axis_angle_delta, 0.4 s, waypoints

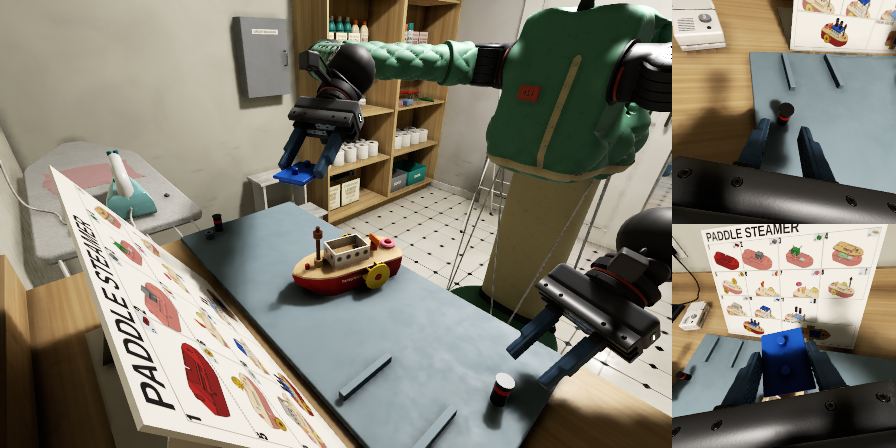R 980 21 1132, 73 35 -59, 44 -90 1, 53. L 880 372 960, 74 -20 -64, -26 -97 0, 35. Camera 1235 442 1300, -53 -70 -48, -80 60 1

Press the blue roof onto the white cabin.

right position: -5.0 2.6 -2.1; rotation: 0.00 0.00 -1.00 16.7; gripper: 4.3
left position: 0.0 0.0 0.0; rotation: 0.04 -0.03 -1.00 0.5
